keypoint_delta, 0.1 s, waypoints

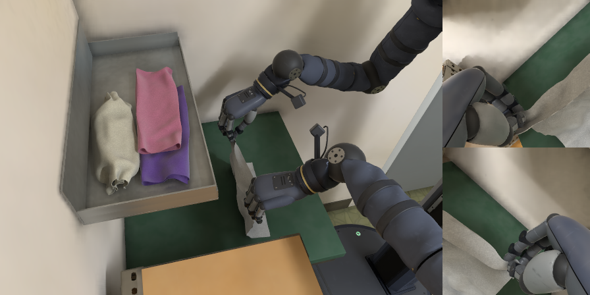R 30 651 591, -18 98 -7, -91 -19 -36, 0, tips 15 47 121, 23 56 125, 3 55 124, -12 50 122, -28 52 109. L 81 653 380, -19 98 0, 98 19 3, 0, tips 16 -48 121, 16 -60 126, 5 -47 121, -13 -51 122, -28 -53 110. Camera 818, 0 76 64, 100 1 0

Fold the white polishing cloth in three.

R494505498501501501500501501t504524486i496481492m501493496r500500500l500501500 L493505499502500501502501501t504476486i503523491m500500500r500499500l500499500
